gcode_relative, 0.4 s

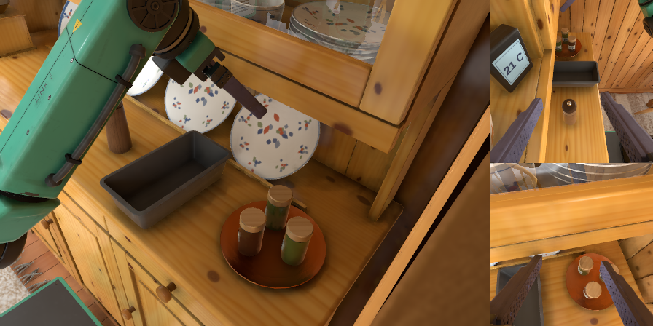R 407 -481 294, 67 -15 -72, -27 -96 -5, 80. L 393 -54 366, 0 -75 -66, -100 -6 6, 80. Camera 63 -759 542, 61 45 -65, 65 -76 8

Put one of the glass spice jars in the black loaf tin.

T1 G91 G1 X-26.9 Y-14.4 Z-59.7 A2.0 B7.1 C-8.2 S72.0
T2 G91 G1 X-0.1 Y0.0 Z0.0
